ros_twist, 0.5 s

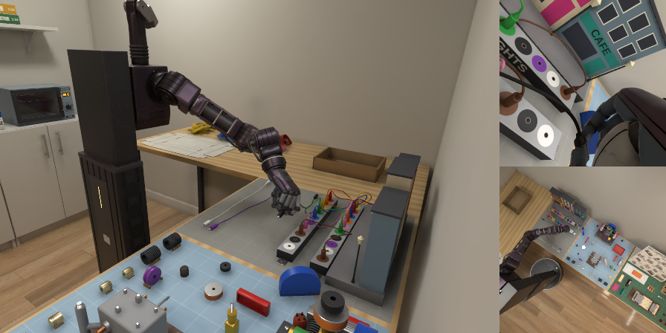R -13 -686 104, -30 2 -95, -6 -100 0, 2, tips 15 29 90, 15 49 92, 6 37 53, -9 36 47, -18 35 42. Base. Camera -612 -1045 490, 74 58 -35, 63 -78 3

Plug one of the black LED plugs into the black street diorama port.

twist: {linear: {x: 0.056, y: -0.051, z: 0.047}, angular: {x: -0.12, y: -0.56, z: -0.44}}
gripper: {position: 0.000}
thumb: {thumb_x: 0.000, thumb_y: 0.000, thumb_z: 0.000}
index: {index_x: 0.000, index_y: 0.000, index_z: 0.000}
middle: {middle_x: 0.000, middle_y: 0.000, middle_z: 0.000}
ring: {ring_x: 0.000, ring_y: 0.000, ring_z: 0.000}
little: {little_x: 0.000, little_y: 0.000, little_z: 0.000}
cmd_vel: {linear: {x: 0.000, y: 0.000}, angular: {z: 0.000}}
